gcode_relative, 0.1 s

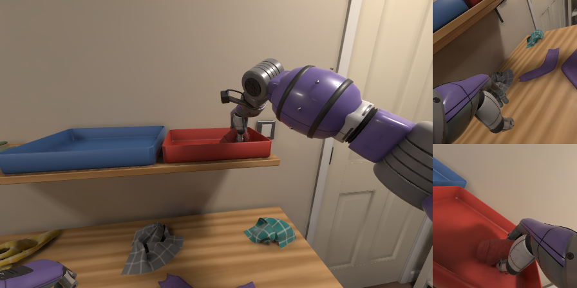R 696 -158 1213, 18 0 -98, 98 0 18, 14, tips 14 27 125, 21 56 126, 4 56 125, -12 49 121. L 425 245 982, 0 0 -100, -90 43 0, 32, tips 15 -23 124, 21 -70 125, 4 -70 125, -13 -70 121. Base. Head -9 17. Camera 175 -14 1368, 94 -14 -30, -15 -99 0

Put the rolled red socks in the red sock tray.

T1 G91 G1 X1.0 Y0.3 Z-1.2 A0.1 B2.5 C0.0 S0.4
